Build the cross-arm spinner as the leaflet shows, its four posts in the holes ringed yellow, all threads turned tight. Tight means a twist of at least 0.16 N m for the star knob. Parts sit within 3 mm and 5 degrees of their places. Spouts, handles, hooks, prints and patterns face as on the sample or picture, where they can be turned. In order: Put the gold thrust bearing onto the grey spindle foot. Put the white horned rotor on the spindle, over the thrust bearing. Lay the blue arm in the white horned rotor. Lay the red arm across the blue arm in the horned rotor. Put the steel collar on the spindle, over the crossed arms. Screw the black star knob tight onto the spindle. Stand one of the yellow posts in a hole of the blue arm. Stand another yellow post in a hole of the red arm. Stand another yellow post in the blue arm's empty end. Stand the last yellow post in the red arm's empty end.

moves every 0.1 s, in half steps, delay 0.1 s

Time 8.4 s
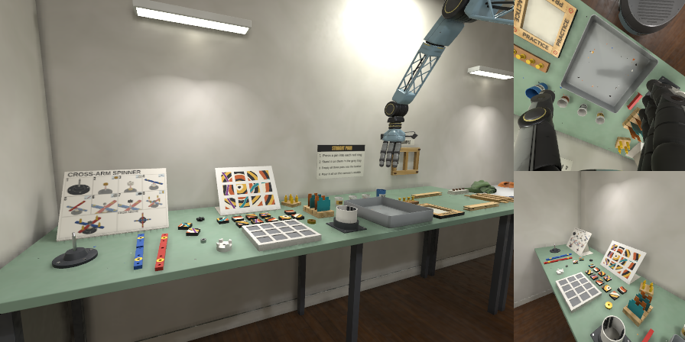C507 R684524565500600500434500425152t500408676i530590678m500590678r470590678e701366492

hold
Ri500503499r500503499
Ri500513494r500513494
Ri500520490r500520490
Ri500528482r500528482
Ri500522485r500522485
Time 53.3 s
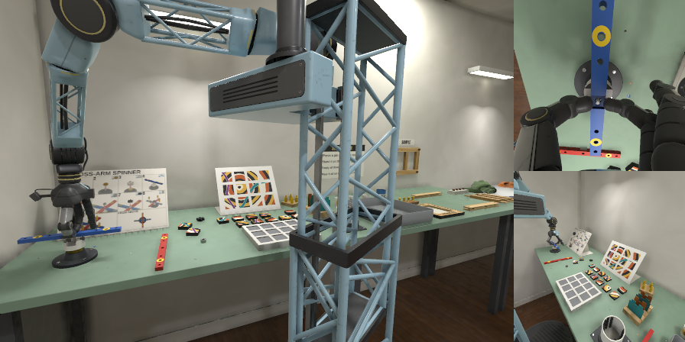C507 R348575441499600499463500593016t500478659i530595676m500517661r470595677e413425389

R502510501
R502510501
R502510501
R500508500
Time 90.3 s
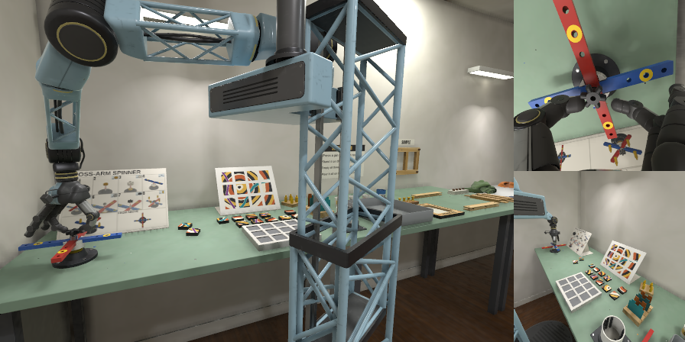C507 R346573442501600500400501498042t500463659i530619662m500529660r470620661e416440378

R537500478t500507499m500501500
R535500527
R513500555t500502499i500502499r500502499
R481502551m500495499
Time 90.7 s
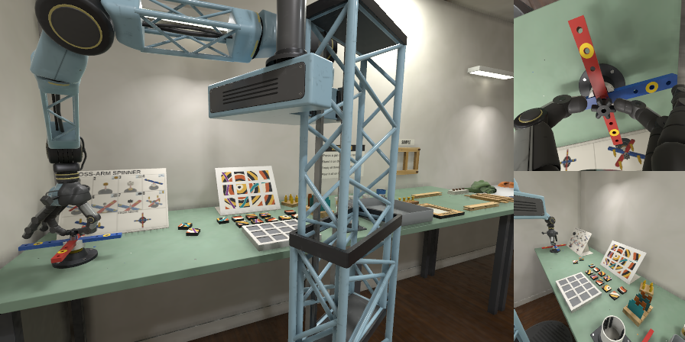C507 R350573439500600500400500497043t500469658i530621660m500535661r470621660e418436373

R459502517t500499500m500494498
R464498472e505522491
R492498445i500500499m500499500r500501499
R519500449t500504499
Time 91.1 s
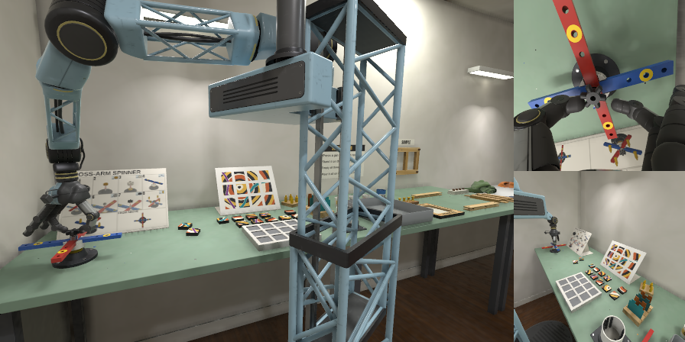C507 R346573442501600500400501498042t500463659i530623659m500529660r470623659e416439378

R537502478t500507498i500501499m500501500
R535500527e500488497
R513498555t500501500i500501499
R481500551m500495499
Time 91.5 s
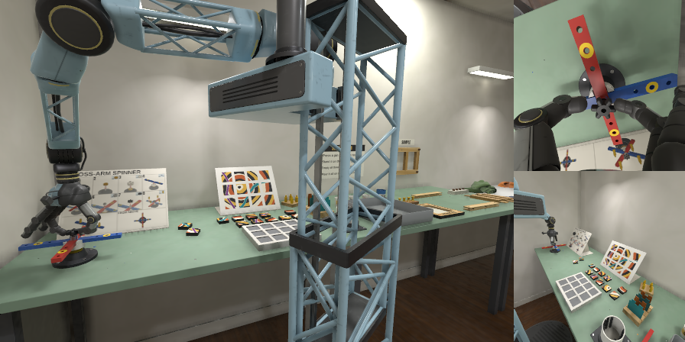C507 R350574439500600500400500497043t500469658i530624658m500535661r470624658e418436373

R458500518m500493499
R465500473e501516493
R490500444i500501500m500499500e510506465
R519500446m500501500e517490455
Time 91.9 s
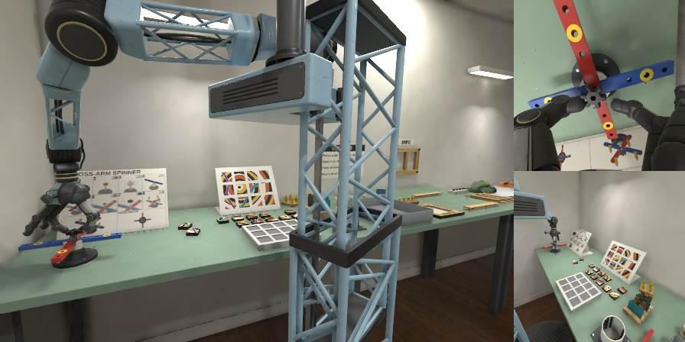C507 R346574442501600500400501498041t500464659i530624657m500528660r470624658e416439378

R536500477t500506498e513482467
R534500528e500488500
R512498557t500502499r500501499e487498530
R481502551m500496499
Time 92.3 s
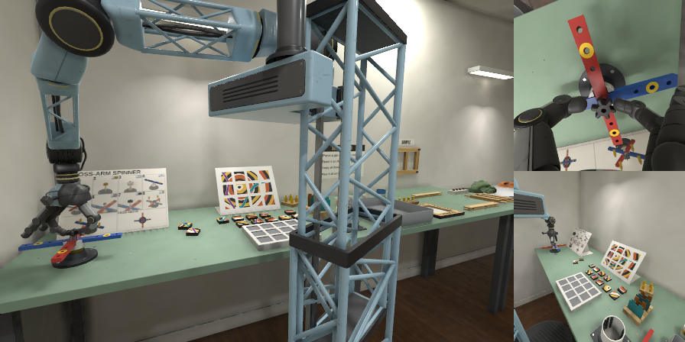C507 R350574439500600500400500497042t500469658i530624657m500534661r470624658e418437372

R459500517t500499500m500494498
R466498472m500497499
R492500445m500499500e512504469
R518500448t500503500e519492452
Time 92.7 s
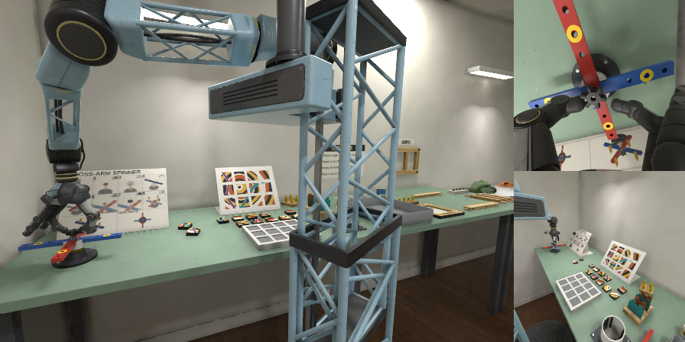C507 R346574442501600500400501498042t500464658i530624657m500529660r470625657e416439378

R536500477t500506499m500501500
R535502527t500505499
R516498558t500502500
R506500551m500496499
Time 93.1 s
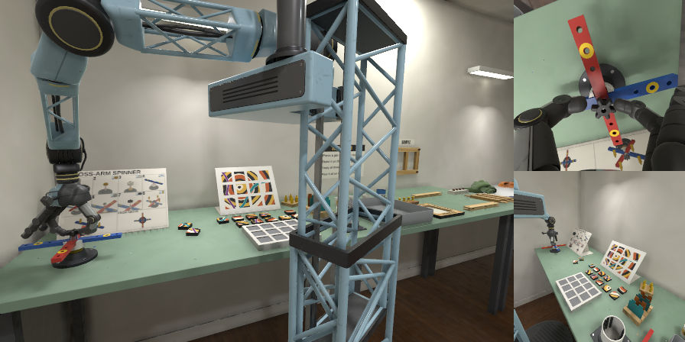C507 R350574439500600500400500497042t500469658i530624657m500534661r470625657e418437373

R503500522m500494499
Rm500495499
Rm500495499
R499500502
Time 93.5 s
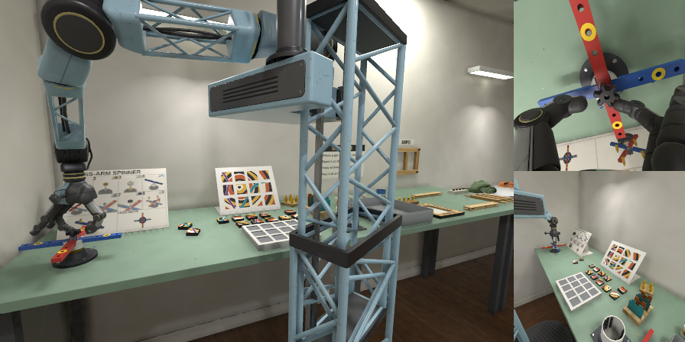C507 R351574444500600500400500498040t500469658i530624657m500532661r470625657e416437377

R477500500m500494498e499516504
R456500494
R465500470i500500499m500499499
R489500449m500502500
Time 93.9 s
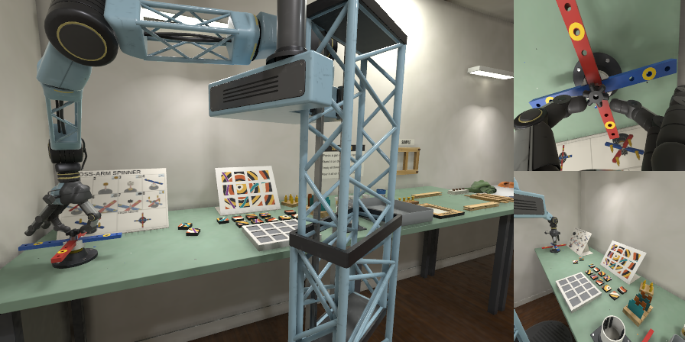C507 R346574444501600500400501498036t500467659i530624657m500526659r470625657e416440378

R519500446t500503499i500501499m500503501e514486455
R538500471t500506498e515486461
R533500523t500505498i500503497
R512498557t500502499i500504496
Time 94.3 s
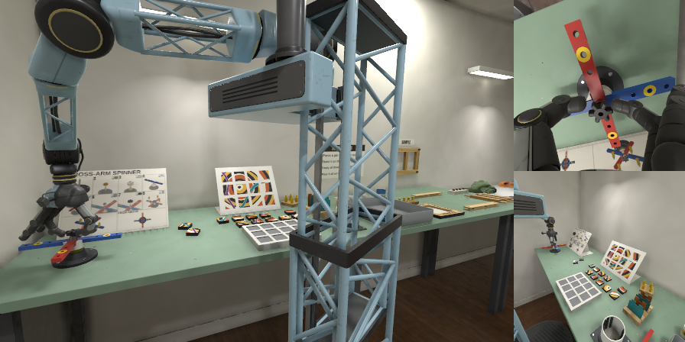C507 R350574436500600500400500497040t500468658i530622660m500531660r470625657e418438372

R481500554
R460502519t500499500m500495498
R465500473e504514495
R490498444m500499500e513502467
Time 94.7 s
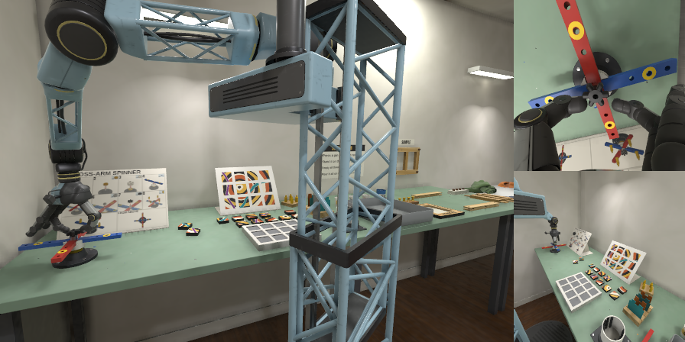C507 R346574444501600500400501498039t500467658i530621660m500530660r470625657e416439379

R518498448e516490457
R537500478t500507499e513480467
R536504528t500506499e501488498
R512496557t500502500e486500527
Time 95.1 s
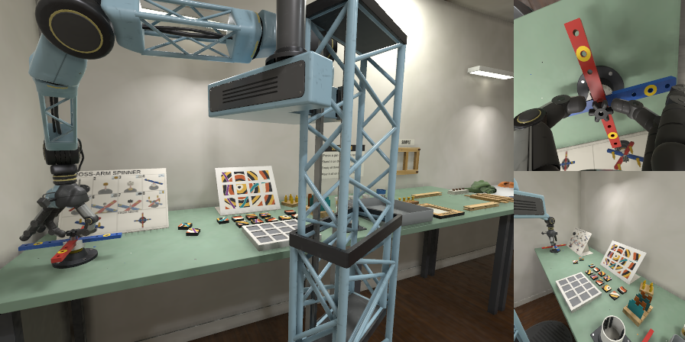C507 R350574436500600500400500498040t500468658i530621660m500532661r470625657e418438372

R481500551
R459500517t500499500m500494498
R465500470
R492500445m500499500
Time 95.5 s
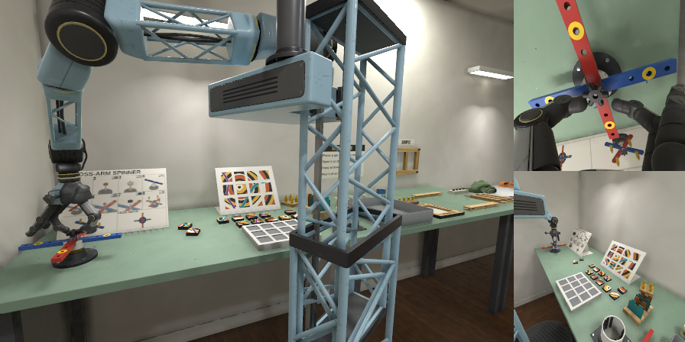C507 R346574444501600500400501498039t500467658i530621660m500529660r470625657e416439378

R518500448m500501500e517492455
R537500478t500506498m500501500
R535502527t500505498
R512498557t500502500
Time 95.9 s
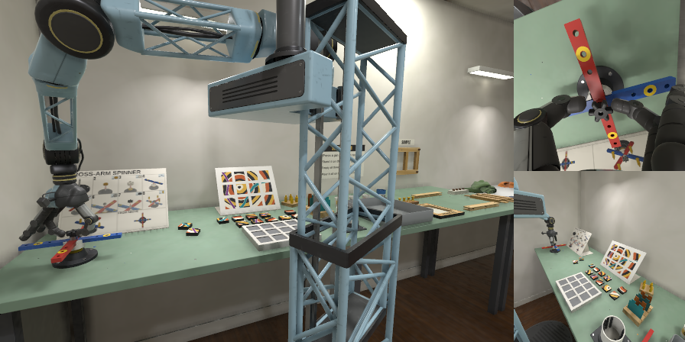C507 R350574436500600500400500498041t500468658i530621660m500532661r470625657e418438372

R481502551
R459502517t500499500m500494498e488522526
R466500472e503520492
R490498444m500499500
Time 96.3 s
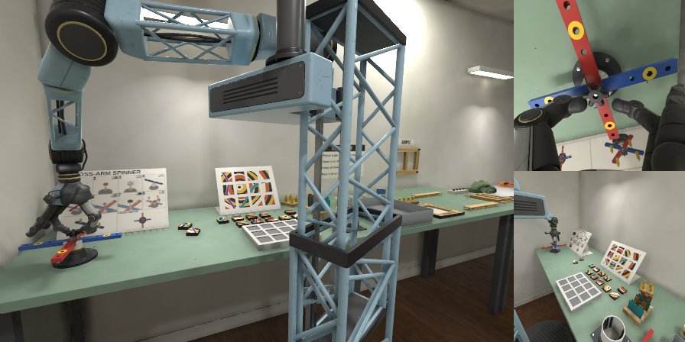C507 R346575444501600500400501498039t500467658i530621660m500530660r470625657e416439379

R518496448t500503500
R537500478t500506499
R535500527t500505499
R513500558t500502500
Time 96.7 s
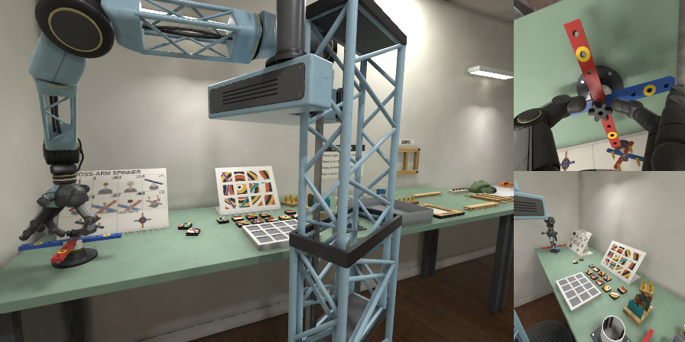C507 R350574436500600500400500498040t500468658i530621660m500531660r470625657e418437372

R481502551
R459502517m500495498e493530522
R465500470m500497499
R490500444m500499500
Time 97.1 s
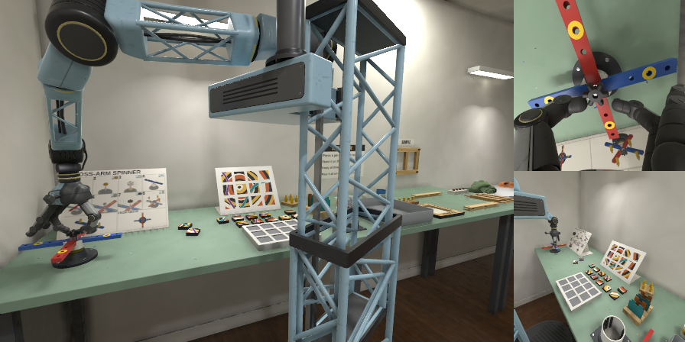C507 R346574444501600500400501498039t500467659i530621660m500530660r470625657e416439379

R519500449t500503499
R537500478t500506498
R535500527t500505498e500488500
R513500555t500502499e490506525
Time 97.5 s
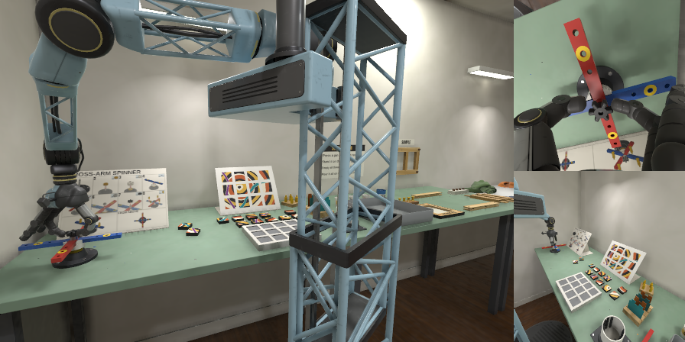C507 R350574436500600500400500497040t500468658i530621660m500531661r470625657e418437373

R482502552e486520537
R459502517t500499500m500494498
R464498472
R490500444m500500499
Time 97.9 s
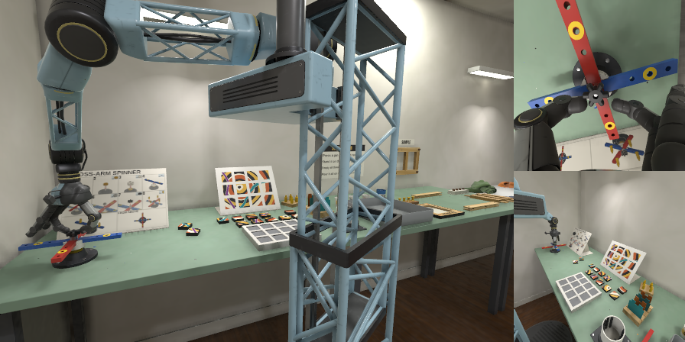C507 R346575444501600500400501498039t500467658i530621660m500529660r470625657e416440378

R519500449t500504500m500501500e518490453
R537500475t500507499
R536500512
R517498531t500502499
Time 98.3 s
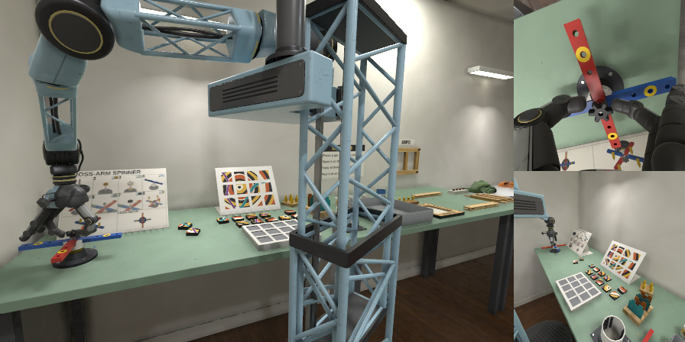C507 R350575436500600500400500498039t500468658i530621660m500531660r470625657e418438372

R506500528t500500499
Rt500499500m500494499
Rm500493498
Rm500492498
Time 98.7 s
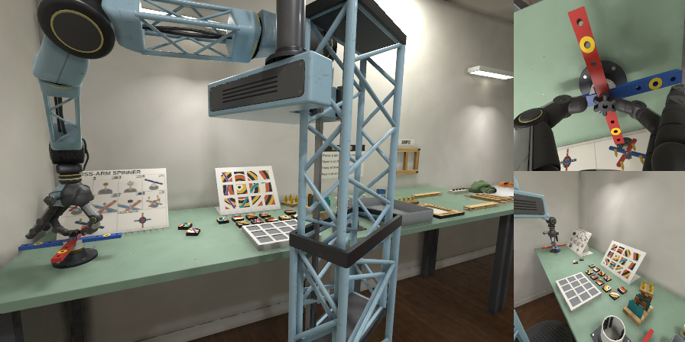C507 R351574440500600500400500498042t500469658i530621660m500534661r470625657e418437374

Rm500491498
hold
Rm500490497
Rm500489497
hold
Rm500488496
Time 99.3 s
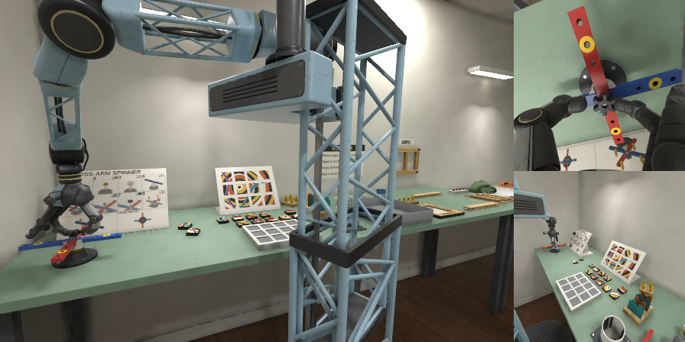C507 R350574440500600500400500498041t500468658i530621660m500533661r470625657e418437374

R506502505m500488496
Rm500488496
Rt500501500i500504497m500492497
R498500503500496500500t500504500m500497499
R485500503500490500500m500498499
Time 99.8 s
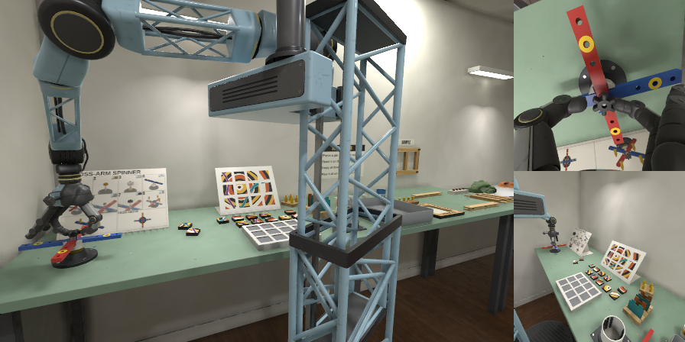C507 R350574440500600500400500498041t500468658i530622660m500532661r470625657e417437374

R485500503500490500500t500504500m500499499
R492500501t500500499i500499500m500496498r500499501
Rt500504497i500495504m500489496r500494505
Rt500509495i500493506m500483493r500493506
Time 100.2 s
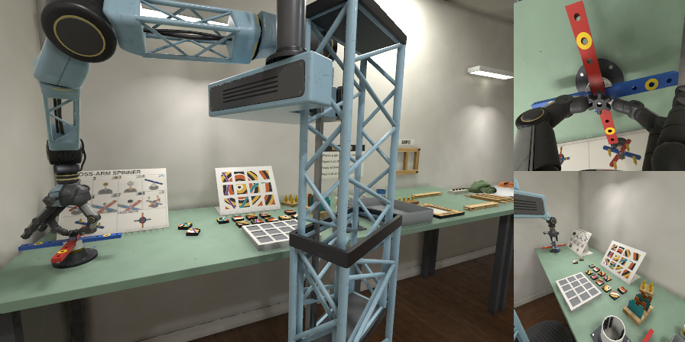C507 R348574440501600500400501492036t500471658i530624657m500530660r470624657e417438376

Rt500511495i500492506m500483493r500492506
Rt500512495i500492506m500483493r500492506
R500498500500514500500i500492506r500492506
R500500500500534500500t500513495i500492505r500492505e503510492
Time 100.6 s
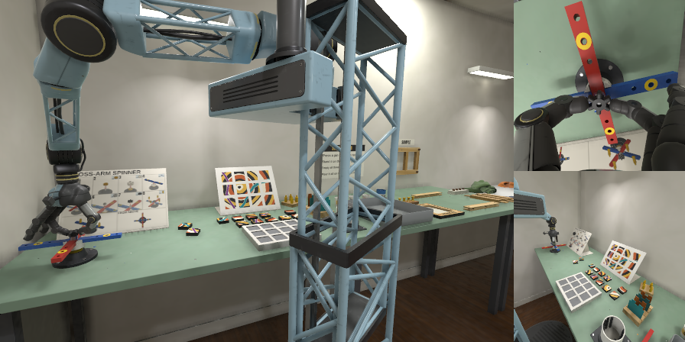C507 R348574440501600500400501492032t500471658i530615664m500526659r470616664e417438376

R500500500500556500500i500492505m500482492r500492505
R500500500500572500500i500492505r500492505
R499500502500582500500i500492505m500483493r500492505e504508495
R499500502500586500500i500492505r500492505
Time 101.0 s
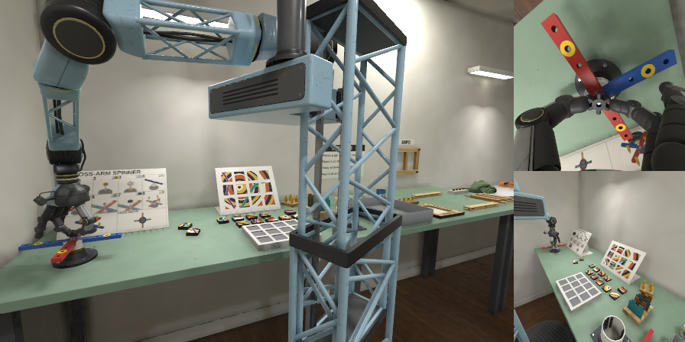C507 R348574440500600500404500528031t500472658i530606670m500526659r470606670e417440375

R499500502500580500500t500511495i500492504m500484493r500492504e505516491
R499500502500572500500m500485493
R500500500500558500500t500510496m500486494
R499500502500546500500i500498501r500497501
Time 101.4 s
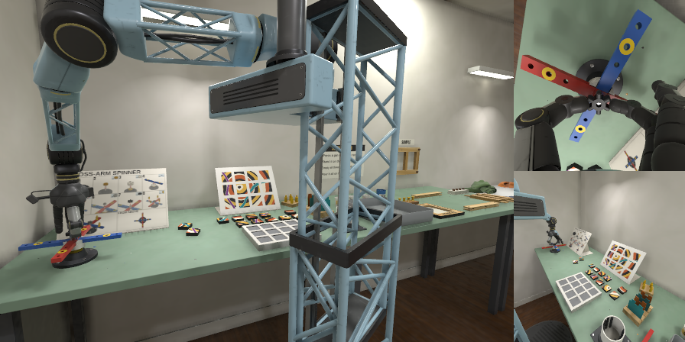C507 R348574440500600500434500575031t500472658i530597675m500526659r470597675e418442373

R499500502500528500500
hold
R499500502498504499500i500499500
hold
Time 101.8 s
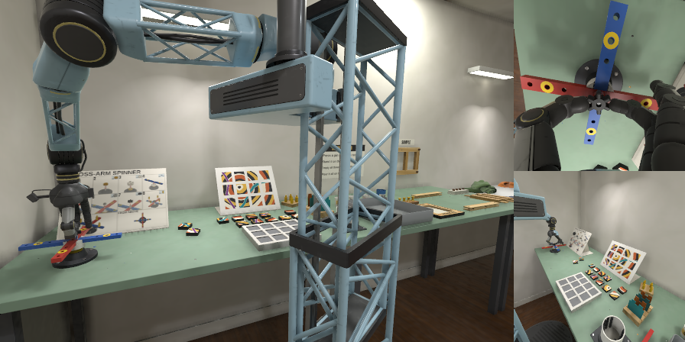C507 R348574440500600501451499587031t500472658i530595676m500526659r470594676e418442373

Rt500509496m500487494
Rt500504498m500494498
R499498502t500500499m500499500
Rt500499500m500501500
hold
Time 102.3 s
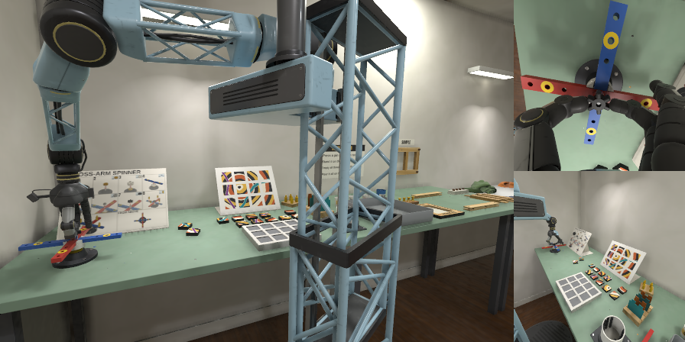C507 R348574440500600500451500587033t500470658i530594676m500526660r470594676e418442373

Rt500499500m500501500
Rm500502500
Rt500495501i500504498m500506500r500504498
Rt500494500i500514492m500506500r500515492
Ri500517491m500504500r500517491
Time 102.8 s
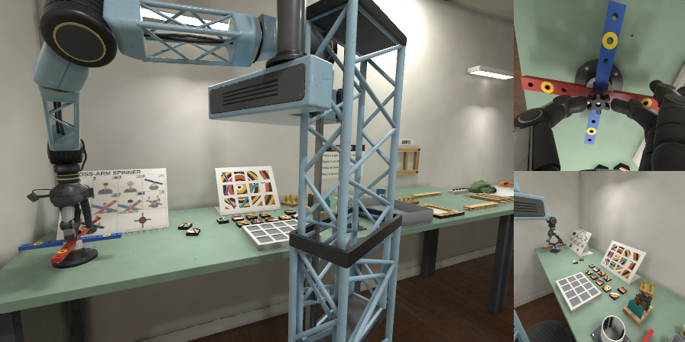C507 R348574440500600500452500588038t500468658i530595676m500529660r470595676e418441373

Rt500497499i500521487r500516490
R502490501t500500499i500516489r500515490
R502476501i500512491r500513491
R526468515500502500500t500501500i500507494r500510492
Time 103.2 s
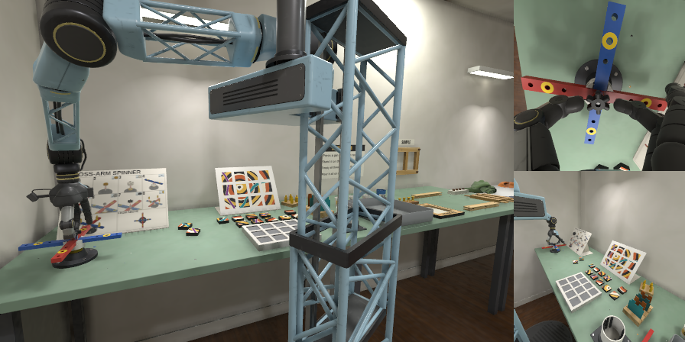C507 R348574440500600500452500588046t500464658i530617663m500533660r470614665e418441373

R568472540500508500500i500504496
R605480561500512500500r500503497e505462491
R621486573500512500500i500502499r500503497e502472497
R627492575501512498500i500501500e497474510
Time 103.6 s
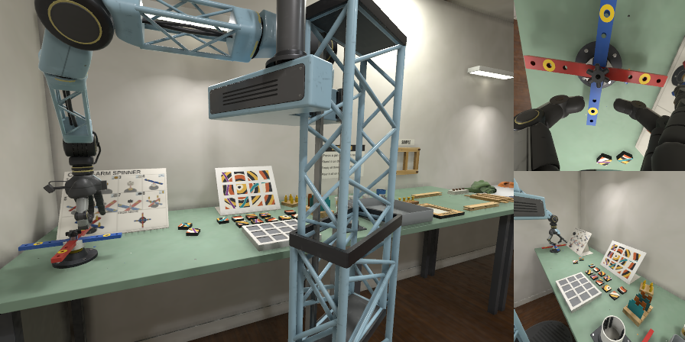C507 R360568447500600500456500590045t500464658i530623657m500533660r470621661e418433372

R624492578501514498500e491470528
R626492579500514497500i500499501r500503497e489474534
R627492581500514497500e485486542
R626492579500514497500r500503497e485490546
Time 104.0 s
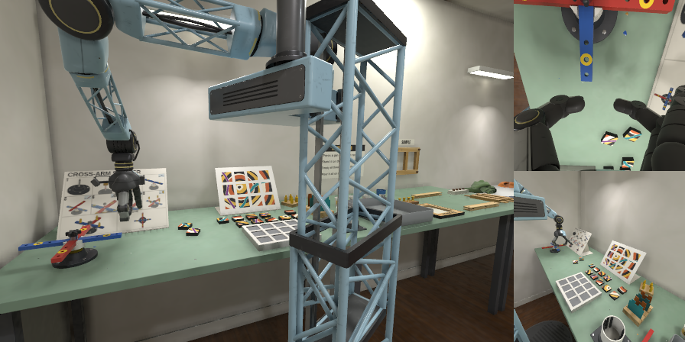C507 R385567463499600500464500593045t500465658i530625657m500533660r470620661e417427376

R623492580501514498500r500503497e484496551
R623494580501512498500r500503497e482500562
R623492580501512498500r500503497e481502567
R626494579500514497500r500503497e481514577
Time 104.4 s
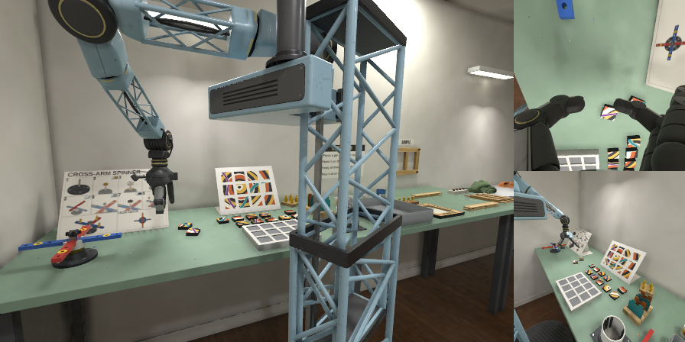C507 R411565479499600500473499596045t500465658i530625657m500533660r470618663e414425387

R624492581498514499500e481514584
R623492580500514500500r500505496e483518591
R623492580501514498500e487520596
R623492580501514498500e492530605
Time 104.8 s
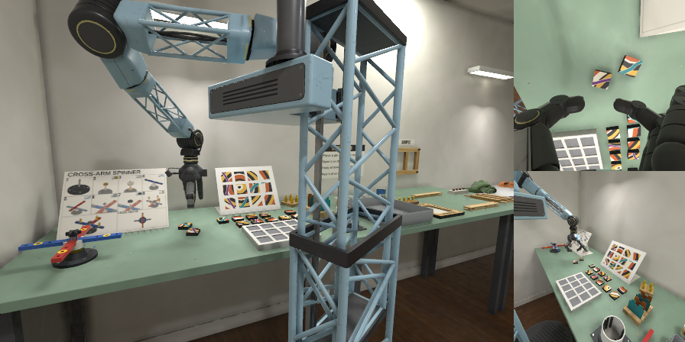C507 R437563496500600500483500599045t500465658i530625657m500533660r470616664e410428405

R624492581500514500500r500505496e494530612
R623492580500514500500r500504496e501530620
R623492580501514498500e509528626
R623494580500514497500r500504496e514532629
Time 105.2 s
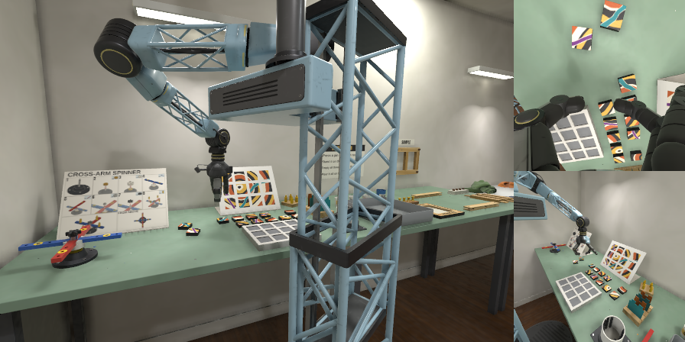C507 R462562512499600500493500600045t500465658i530625657m500533660r470622660e409434428

R623494580501514498500e526534634
R623494583500512500500e533534637
R623496583500512500500e542534636
R619494585500512500500e550532632
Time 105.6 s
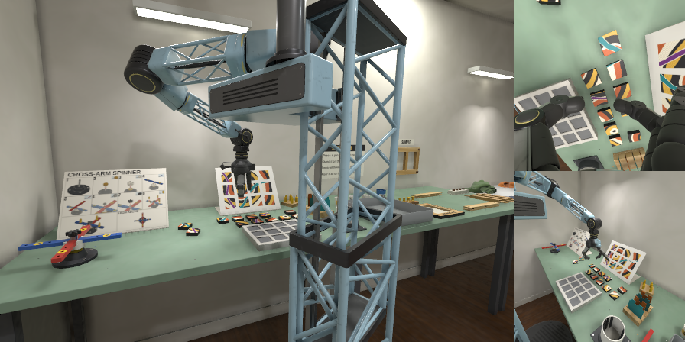C507 R487560529500600500502500600045t500465658i530625657m500533660r470621660e414440456

R619496585501512498500e558528628
R618496586501512498500e568522628
R617500588501510498500r500505496e575528621
R613500592503508500500e582524616
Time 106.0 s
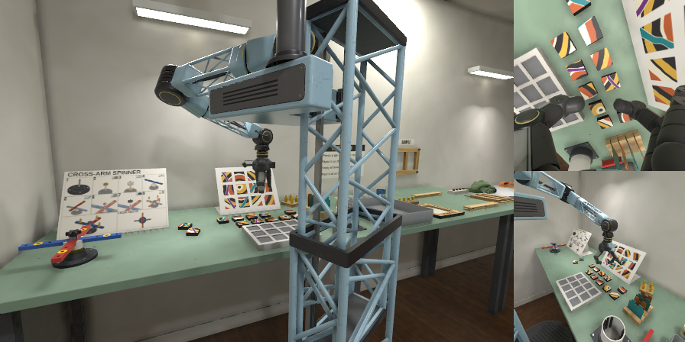C507 R512560546500600500511500599045t500465658i530625657m500533660r470621660e426446483

R611502596503506500500r500503497e586528607
R607506600e593528602
R599510607e596524595
R593516612e600526587
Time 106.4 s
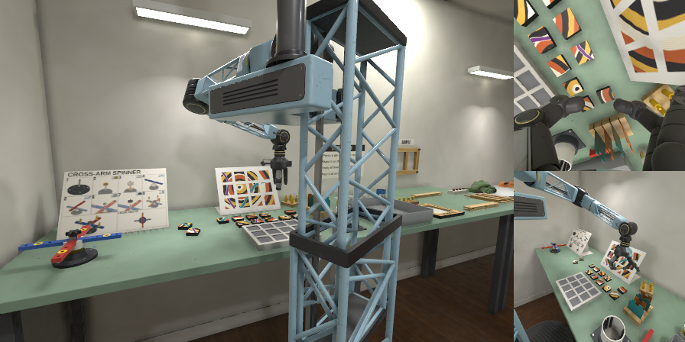C507 R535560566500600500515500599045t500465658i530625657m500533660r470625657e444451507

R585518616503496500500e601528578
R578520621503492500500e605528571
R571524623503490500500e610532564
R561526620503488500500e607530555
